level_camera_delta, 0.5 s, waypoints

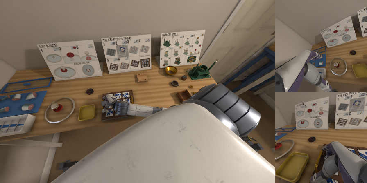R -250 615 285, -70 70 -11, -16 -1 99, 70, tips 16 -12 123, 15 102 125, 6 44 74, -10 40 66, -22 39 60. L -496 214 158, 0 100 0, 57 0 -82, 96, tips 15 12 123, 21 -106 124, 4 -106 125, -13 -107 122, -28 -104 102. Base. Head -35 57. Camera 662, 0 84 54, 100 0 0

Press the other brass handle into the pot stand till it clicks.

R500450500500500500501t500500500i500504498m500500500r500500499l500500500 L501501500 B500500500
